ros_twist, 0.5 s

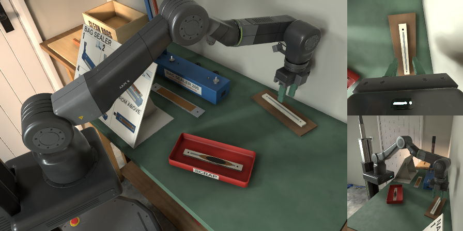R 792 -135 78, 0 0 -100, 100 3 0, 40. Base. Camera 144 -604 736, 29 64 -71, 87 -48 -7

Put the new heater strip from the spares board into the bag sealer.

twist: {linear: {x: 0.003, y: -0.001, z: -0.058}, angular: {x: 0.00, y: 0.00, z: 0.00}}
gripper: {position: 0.040}
cmd_vel: {linear: {x: 0.000, y: 0.000}, angular: {z: 0.000}}
